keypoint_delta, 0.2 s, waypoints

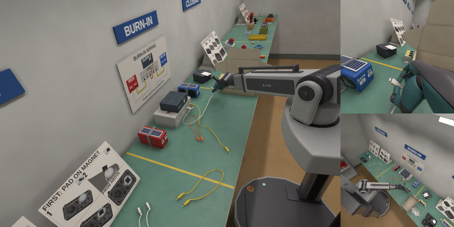R 213 709 1217, -50 83 26, 43 -3 90, 0, tips 17 36 104, 19 58 104, 7 32 70, -8 29 64, -17 31 56. Base. Camera 785, -9 58 81, 99 15 0

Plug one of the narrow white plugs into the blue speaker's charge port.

R495504515503504495507504502t502515490i504483488m500500500r500500499l500500502 B500500500
